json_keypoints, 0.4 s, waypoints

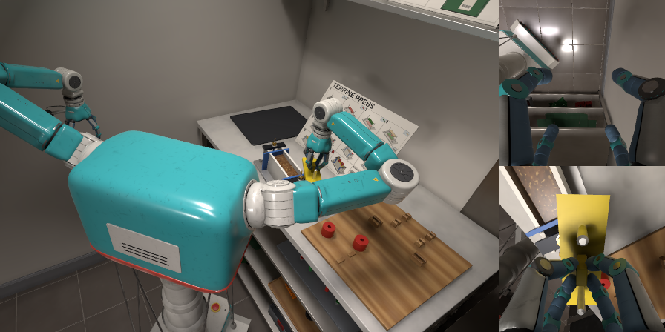R 397 -335 194, 0 0 -100, -48 -88 0, 15, tips 0 -14 123, 14 0 123, 0 14 123, -15 0 122. L 250 504 189, 0 0 -100, -7 100 0, 89, tips 0 51 123, 51 0 123, 0 -51 123, -51 0 123. Base. Camera -474 -339 831, 76 21 -62, 31 -95 6
{"right": {"points": [397.5, -334.7, 313.8, 405.4, -319.2, 193.8, 388.7, -349.9, 193.8], "thumb": [0.0, -14.3, 122.8], "index": [14.5, 0.0, 123.0], "middle": [0.0, 14.0, 122.6], "ring": [-15.2, 0.0, 122.4]}, "left": {"points": [250.4, 503.6, 309.2, 246.5, 558.6, 189.4, 254.1, 449.6, 189.0], "thumb": [0.0, 51.4, 123.0], "index": [50.8, 0.0, 123.3], "middle": [0.0, -51.3, 123.2], "ring": [-51.2, 0.0, 123.2]}, "base": [0.0, 0.0, 0.000]}

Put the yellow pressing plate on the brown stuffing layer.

{"right": {"points": [470.6, -250.4, 332.6, 472.1, -239.9, 212.6, 468.8, -259.9, 212.5], "thumb": [0.0, -5.3, 118.1], "index": [0.7, 0.0, 116.0], "middle": [-1.0, 1.1, 115.7], "ring": [-5.1, 0.0, 117.4]}, "left": {"points": [250.3, 504.0, 309.1, 246.2, 559.1, 189.3, 253.9, 449.6, 188.9], "thumb": [0.0, 51.8, 122.9], "index": [51.8, 0.0, 123.2], "middle": [0.0, -51.7, 123.1], "ring": [-51.7, 0.0, 123.1]}, "base": [-0.1, 0.0, 0.000]}
